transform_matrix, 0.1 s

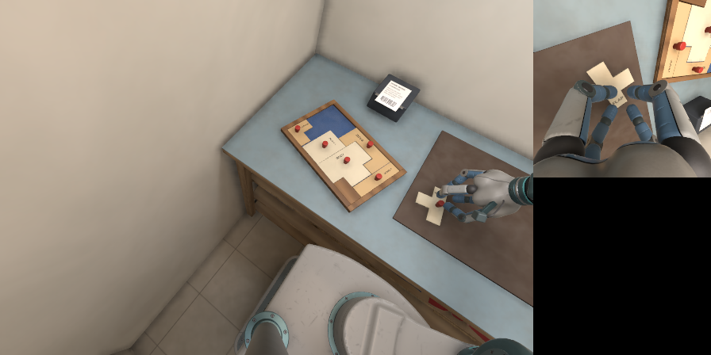R 489 -57 79, 12 34 -93, 89 38 25, 30, tips 0 -24 157, 25 0 157, 0 24 158, -25 0 157. Base. Camera -10 199 727, 35 25 -90, 58 -81 0
matrix: -0.444 0.888 0.119 0.489 0.859 0.383 0.341 -0.057 0.257 0.254 -0.932 0.079; gripper: 0.030; thumb: 0.000 -0.024 0.157; index: 0.025 0.000 0.157; middle: 0.000 0.024 0.158; ring: -0.025 0.000 0.157
base: 0.000 0.000 0.000

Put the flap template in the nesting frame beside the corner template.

matrix: -0.431 0.895 0.115 0.489 0.869 0.377 0.322 -0.064 0.245 0.239 -0.940 0.068; thumb: 0.000 -0.024 0.158; index: 0.024 0.000 0.157
